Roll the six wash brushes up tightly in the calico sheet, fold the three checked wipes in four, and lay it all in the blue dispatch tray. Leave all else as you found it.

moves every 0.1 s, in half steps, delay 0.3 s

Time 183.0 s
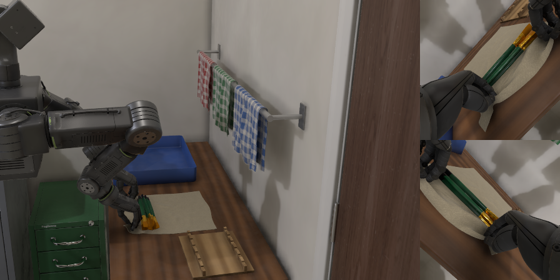C519 R444693599507600502596493529000t513539602i518548605m504545604r489542602l476544592e461598559 L436693642500600500400500494000t513458600i519452605m504453605r490458602l477456592e373636705

R501488498 L503488499t505474482l500501500
R503484499501500503500e507492477 L503482499
R504482500499498506500e505486476 L504482500501498503500
R509482500498498508500e507480472 L507480499499498506500
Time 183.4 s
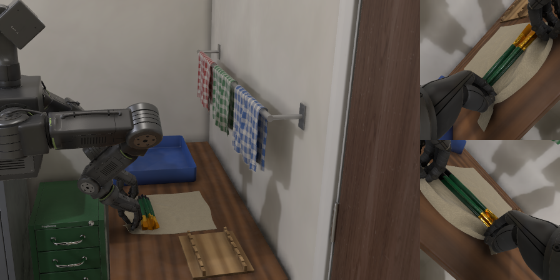C519 R445693599506600502596493529000t513539602i518548605m504545604r489542602l476544592e461599557 L436693642500600500400500494000t513458600i519452605m504453605r490458602l477456592e373636705

R509482500497498512500e506478469 L509482500498498508500r500501500
R511482501496498513500e507482463 L511482501500498509500
R511482501496496513500e507486459 L511482501500498509500
R511480501496496513500e506484461 L513482502500500509500
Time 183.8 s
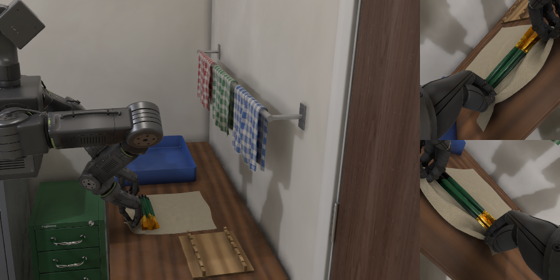C519 R445690599504600501596496529000t513539602i518548605m504545604r489542602l476544592e462597554 L437690642499600500400499493000t513458600i519452605m504453605r490458602l476457592e374635705

R511482501496496513500e504486464 L511484501500500509500
R508484502497498512500e502480477 L509486500500498509500
R506488501497498510500i498478489 L507488499
R504492500499498506500
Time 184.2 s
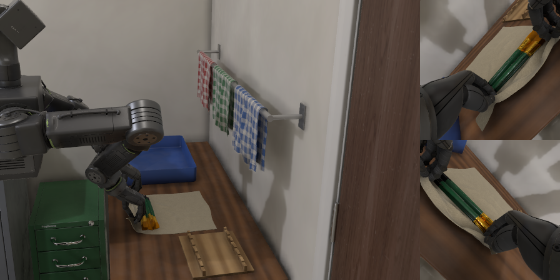C519 R447687599496600498595504531000t513539602i518548605m504545604r489542602l476544592e463594548 L438687643494600500401493492000t513457600i519452605m504453605r490459602l476457592e377633705

L502496501499500502500
L500498500
hold
hold
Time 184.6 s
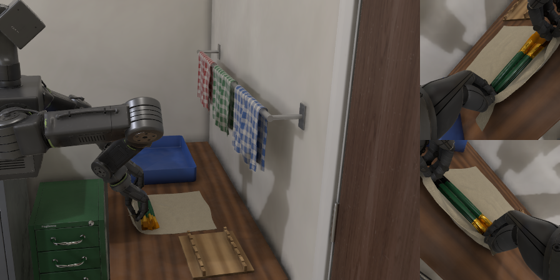C519 R448685600490599497594510532000t513539602i518548605m504545604r489542602l476544592e463592545 L440685643490599499401490491000t513457600i519452605m504453605r490459602l476457592e379632705

hold
hold
R498498499
hold
